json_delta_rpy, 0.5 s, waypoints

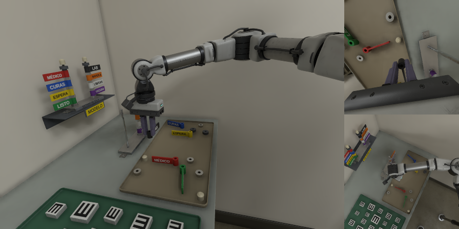R 742 200 92, 0 0 -100, 84 54 0, 19. Camera 256 467 381, 73 -57 -38, -63 -78 -5

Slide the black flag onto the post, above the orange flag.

{"arm": {"position": {"x": 140.8, "y": -28.2, "z": 131.5}, "rotation": {"roll": -0.2, "pitch": 0.4, "yaw": 4.4}, "grip": 0.00}}
